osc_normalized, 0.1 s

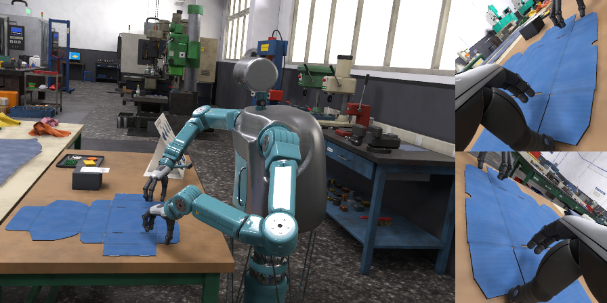R 433 -176 25, 7 26 -96, 64 73 24, 68, tips 13 4 124, 21 87 126, 4 88 125. L 435 177 24, 7 -26 -96, -64 73 -24, 68, tips 13 -4 124, 21 -87 125, 4 -87 125. Base. Camera 507 1492 577, -20 -96 -20, -98 18 9

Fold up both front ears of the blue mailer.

[0.000, 0.011, 0.004, 0.000, 0.000, 0.000, -0.14, 0.005, 0.008, 0.002, 0.000, 0.000, 0.000, 0.000, 0.000, 0.000, 0.000, -0.009, 0.001, 0.000, 0.000, 0.000, -0.38, 0.000, 0.000, 0.000, 0.000, 0.000, 0.000, 0.000, 0.000, 0.000, 0.000, 0.000, 0.000]
